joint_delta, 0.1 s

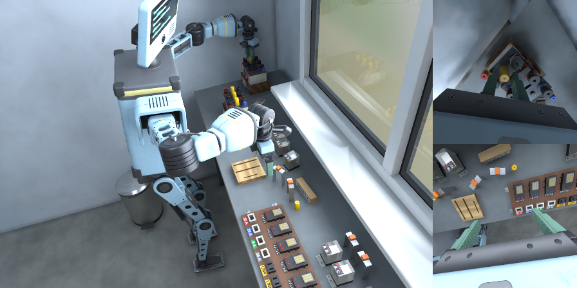R joints 1 109 8 119 106 -81 30, 333 -436 250, 0 1 -100, 0 -100 -1, 110. L joints 102 44 -105 42 -79 84 -154, 571 512 166, 0 0 -100, 49 -87 0, 28. Torso joints 512. Base. Camera 96 -1275 1113, 7 76 -65, 96 -22 -15

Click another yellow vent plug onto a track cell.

R500499499500499500500500 L543509476535512519522503 B500500500
